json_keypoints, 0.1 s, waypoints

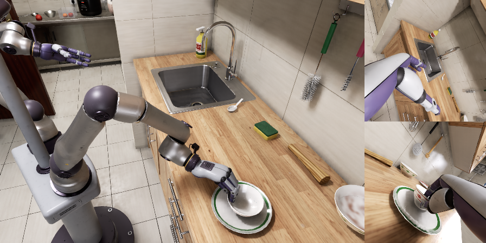R 372 -697 50, 15 -56 -81, 26 -77 58, 0, tips 18 50 136, 24 64 138, 5 62 138, -13 70 133. L 263 84 312, 47 -87 -17, -75 -49 44, 106, tips 17 12 136, 28 -115 137, 6 -116 138, -18 -116 134. Camera -81 -943 738, 54 58 -62, 74 -68 1
{"right": {"points": [354.6, -629.3, 147.0, 369.5, -689.4, 43.7, 374.8, -704.7, 55.3], "thumb": [17.5, 50.0, 136.1], "index": [23.6, 64.2, 138.2], "middle": [5.5, 61.7, 137.9], "ring": [-13.5, 69.8, 132.8]}, "left": {"points": [206.6, 188.2, 331.4, 215.7, 53.3, 339.0, 310.3, 115.1, 284.1], "thumb": [16.5, 12.1, 135.8], "index": [28.4, -114.9, 137.3], "middle": [5.5, -115.6, 137.8], "ring": [-17.6, -116.1, 133.8]}}

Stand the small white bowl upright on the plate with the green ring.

{"right": {"points": [354.9, -628.9, 143.2, 369.8, -688.9, 39.8, 375.2, -704.6, 51.7], "thumb": [20.9, 80.5, 119.9], "index": [21.6, 44.1, 129.9], "middle": [5.5, 52.4, 133.3], "ring": [-13.8, 69.9, 132.3]}, "left": {"points": [206.6, 188.3, 331.4, 215.7, 53.4, 339.0, 310.3, 115.2, 284.1]}}
